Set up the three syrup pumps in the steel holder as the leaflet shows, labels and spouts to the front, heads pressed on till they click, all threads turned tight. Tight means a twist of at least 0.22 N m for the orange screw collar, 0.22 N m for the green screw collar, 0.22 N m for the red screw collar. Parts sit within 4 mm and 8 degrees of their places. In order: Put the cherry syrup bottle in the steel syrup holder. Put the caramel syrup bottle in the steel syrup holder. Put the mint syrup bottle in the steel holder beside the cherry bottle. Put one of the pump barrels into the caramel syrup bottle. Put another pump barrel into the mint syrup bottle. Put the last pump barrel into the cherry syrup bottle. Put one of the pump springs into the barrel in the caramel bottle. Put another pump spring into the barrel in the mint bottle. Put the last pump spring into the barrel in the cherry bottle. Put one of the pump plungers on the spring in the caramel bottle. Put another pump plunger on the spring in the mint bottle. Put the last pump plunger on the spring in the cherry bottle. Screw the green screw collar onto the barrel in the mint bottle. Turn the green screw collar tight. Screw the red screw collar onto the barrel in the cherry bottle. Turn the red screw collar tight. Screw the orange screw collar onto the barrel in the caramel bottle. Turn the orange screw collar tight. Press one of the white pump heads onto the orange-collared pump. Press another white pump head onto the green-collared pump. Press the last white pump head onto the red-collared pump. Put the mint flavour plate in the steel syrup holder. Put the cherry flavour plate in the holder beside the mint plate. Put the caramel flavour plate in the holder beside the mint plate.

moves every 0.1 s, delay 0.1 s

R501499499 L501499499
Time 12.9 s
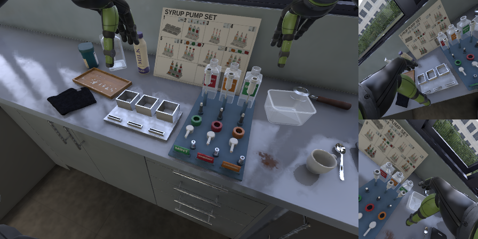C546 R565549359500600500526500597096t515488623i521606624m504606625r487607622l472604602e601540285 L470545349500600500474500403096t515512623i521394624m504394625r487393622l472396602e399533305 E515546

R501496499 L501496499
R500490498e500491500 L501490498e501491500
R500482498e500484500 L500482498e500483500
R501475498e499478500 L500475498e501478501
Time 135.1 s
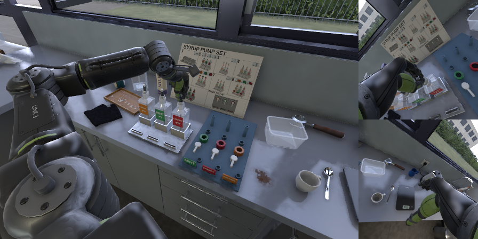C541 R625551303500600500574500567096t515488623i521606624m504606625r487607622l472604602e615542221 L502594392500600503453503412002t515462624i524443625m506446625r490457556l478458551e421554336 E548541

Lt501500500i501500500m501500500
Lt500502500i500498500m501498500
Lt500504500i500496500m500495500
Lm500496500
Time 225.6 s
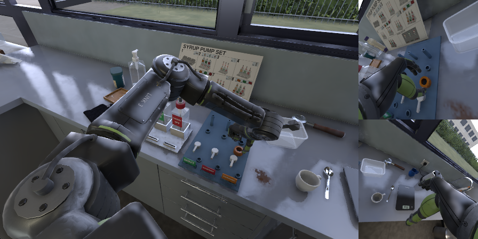C541 R625551303500600500574500567096t515488623i521606624m504606625r487607622l472604602e614541221 L560632362500600499513499401046t515483625i524422626m506423625r490460566l479461560e493552347 E548541

L500516500t500488500i500513500m500512500
L499510500t500488500m500512500
L499505499t501491498i499505499m500504499l500500499
Lt502479494i498509497m500507497r500500497l500500498
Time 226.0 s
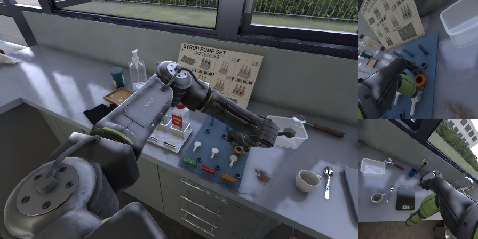C541 R625551303500600500574500567096t515488623i521606624m504606625r487607622l472604602e614541221 L560638363500600500512500401031t515477625i524432626m506431626r490460566l479461560e494555347 E548541

Lt504467488i497515495m500513494l500500497
Lt504467487i498517494m500514494r500500497
L498499499t504467487i498518494m500515494r500500497l501499497
L497491500500498500500i498517494
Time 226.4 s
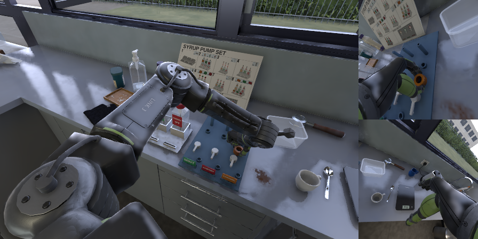C541 R625551303500600500574500567096t515488623i521606624m504606625r487607622l472604602e615541221 L560638362500600499512499401028t515474624i524431625m506431625r490460562l479461556e494555347 E548541

L495480503500497500500r500500497l501499498
L485471509500495499500t503469488i497517495r500499497l500500498
L474467516500492500500t503470489i497516495m499514495l500500498e478482506
L467467521500491500500t503471489i497515495m499513495r500499497l500500498e472481506
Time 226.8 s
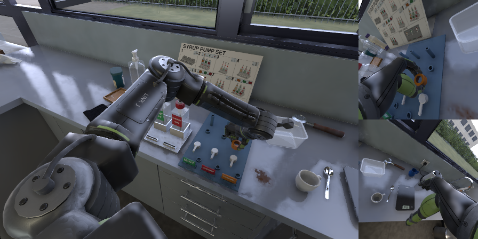C541 R625551303500600500574500567096t515488623i521606624m504606625r487607622l472604602e614541221 L554628367500600500520500402028t515474624i524431625m506431625r490459559l479460553e487550349 E548541

L465468524500491500500t503472490i498515496l500499498
L463469525500491500500t503473491m500512496r500499498
L464469524500491500500i498514496
L464469524500491501500t503474491r500498499l500499499
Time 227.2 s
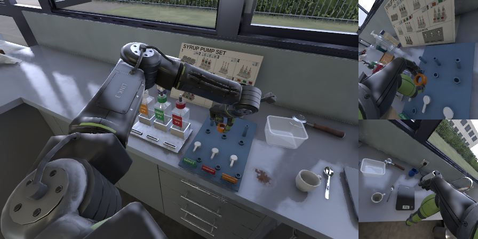C541 R625551303500600500574500567096t515488623i521606624m504606625r487607622l472604602e615541221 L539614377501600500533500406028t515474624i524431625m506431625r490459556l478459551e473544351 E548541

L465469524500491501500e474489499
L465469524500491500500t502475491e475489498
L464469524500491500500t502473491i498515496
L464469524501490501500
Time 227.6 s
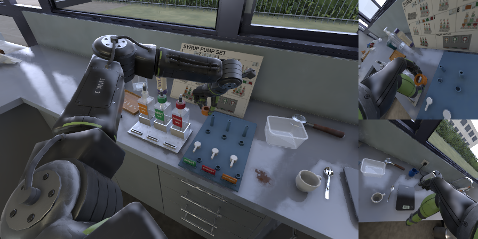C541 R625551303500600500574500567096t515488623i521606624m504606625r487607622l472604602e615541221 L524602389500600499545499411029t515474624i524431625m506431625r490457556l478458551e460540350 E548541

L464469524501490501500t503472490m500513495
L463469523500491500500
L463470522500491500500
L460473521501491501500e483495495
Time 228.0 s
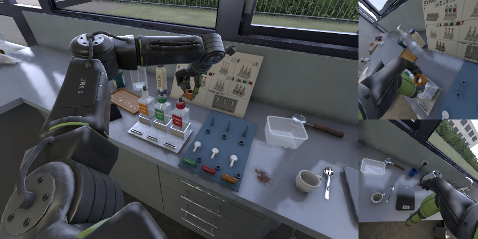C541 R625551303500600500574500567096t515488623i521606624m504606625r487607622l472604602e615541221 L508589399500600500557500418028t515474624i524431625m506431625r490457556l478458551e451539348 E548541

L457476520501491501500e483496495
L454481517500491500500e480500494
L452486514500491500500
L449492511501491501500
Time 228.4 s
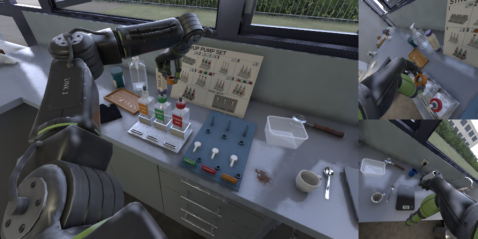C541 R625551303500600500574500567096t515488623i521606624m504606625r487607622l472604602e615541221 L489581407500600500568500427028t515474624i524431625m506431625r490457556l478458551e442539345 E548541

L449496508501491501500
L453500505500491500500
L460502503500492500500
L473508502501494500500
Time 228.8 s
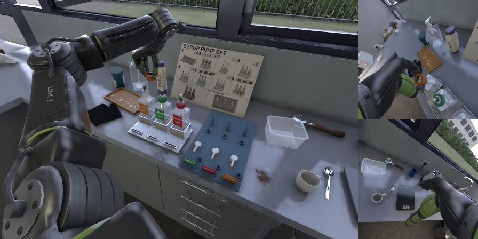C541 R625551303500600500574500567096t515488623i521606624m504606625r487607622l472604602e615541221 L468581411500600500577500436028t515474624i524431625m506431625r490457556l478458551e432543342 E548541

L487512501501496501500
L496509499
hold
hold
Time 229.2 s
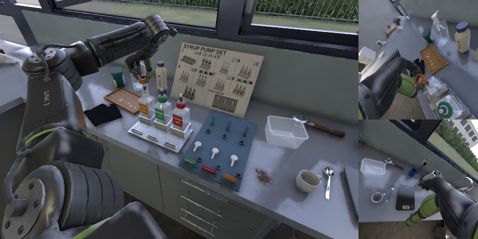C541 R625551303500600500574500567096t515488623i521606624m504606625r487607622l472604602e615541221 L465584411499600501579501439028t515474624i524431625m506431625r490457556l478458551e430545341 E548541

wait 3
L500498498
hold
hold
L500503498499500500500
L500507499
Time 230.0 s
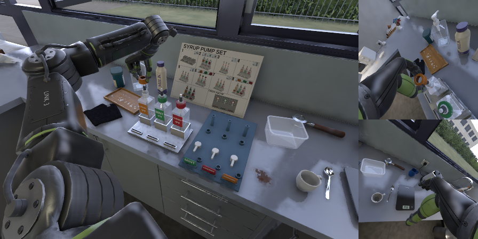C541 R625551303500600500574500567096t515488623i521606624m504606625r487607622l472604602e615541221 L465585411499600500579501439028t515474624i524431625m506431625r490457556l478458551e430545341 E548541

L500510500496500502500
L501511500494500505500
L502513500492500506500
L502513501491500506500e521491508
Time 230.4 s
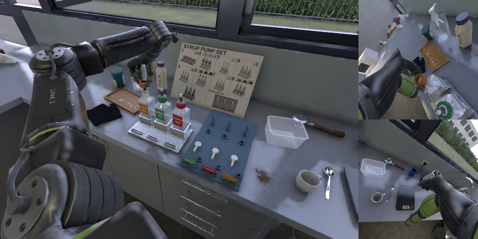C541 R625551303500600500574500567096t515488623i521606624m504606625r487607622l472604602e615541221 L465591411493599492579500439028t515474624i524431625m506431625r490457556l478458551e435544343 E548541

L501510500492500505500e519492507
L500505500495500504500e514497505
L499503498
hold
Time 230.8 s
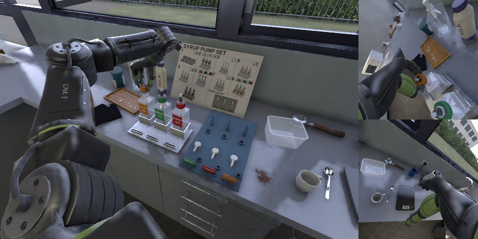C541 R625551303500600500574500567096t515488623i521606624m504606625r487607622l472604602e615541220 L465595412487598483579500439028t515474624i524431625m506431625r490457556l478458551e440543345 E548541

hold
hold
L501498499500500500500
L502499501497500502500
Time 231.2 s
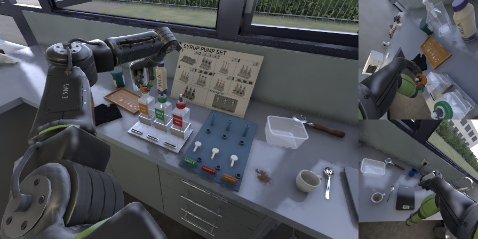C541 R625551303500600500574500567096t515488623i521606624m504606625r487607622l472604602e615541221 L465595412487598483579500439028t515474624i524431625m506431625r490457556l478458551e440543345 E548541

L504500503494500504500
L503501503494500504500
L501502500
L499502498
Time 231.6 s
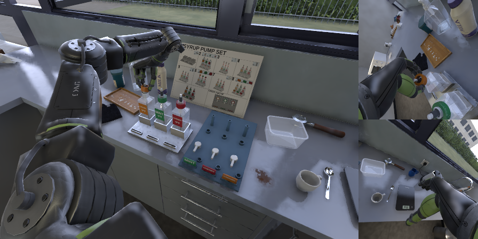C541 R625551303500600500574500567096t515488623i521606624m504606625r487607622l472604602e615541220 L466596413483595476579499439028t515474624i524431625m506431625r490457556l478458551e446542347 E548541

L497501496
L497500495
L498500495
L498500496504500498500t502472490
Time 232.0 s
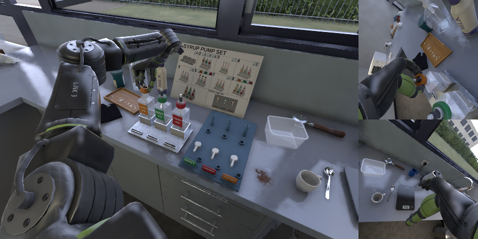C541 R625551303500600500574500567096t515488623i521606624m504606625r487607622l472604602e615541221 L465597412483596476579499439028t515474624i524431625m506431625r490457556l478458551e445543347 E548541

L498501495509500494500
L497500494513500491500
L497499494514500491500
L498500496511500492500
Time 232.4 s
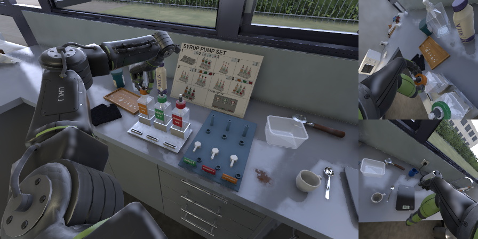C541 R625551303500600500574500567096t515488623i521606624m504606625r487607622l472604602e615541221 L465597411493599493579501439028t515474624i524431625m506430625r490457556l478458551e434546343 E548541

L500500497508500494500
L501500498505500497500
L500499499502500499500
L500499499
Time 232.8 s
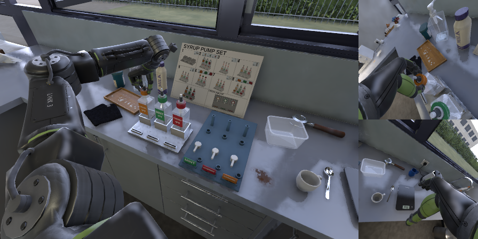C541 R625551303500600500574500567096t515488623i521606624m504606625r487607622l472604602e615541221 L465598411499600501579501439028t515474624i524431625m506430625r490457556l478458551e429548341 E548541

hold
hold
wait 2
L499500499
hold
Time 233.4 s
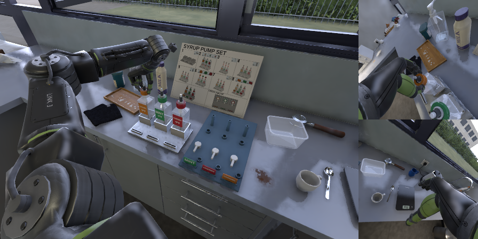C541 R625551303500600500574500567096t515488623i521606624m504606625r487607622l472604602e615541221 L465598411499600501579501439028t514474624i524431625m506430625r490457556l478458551e429548341 E548541

hold
L499500498500501500500
L500502498500508500500
L500504499500517500500
L499504499499533500500
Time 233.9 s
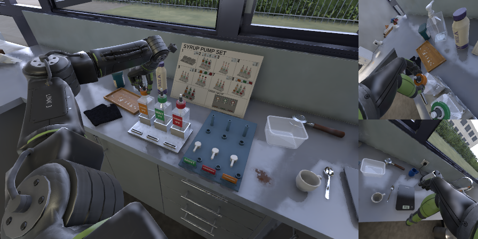C541 R625551303500600500574500567096t515488623i521606624m504606625r487607622l472604602e615541221 L465598411499600501574501432028t514474624i524431625m506430625r490457556l478458551e426549339 E548541

L499504499499548500500
L498505498499554500500
L499505498499552500500
L499504499500540500500
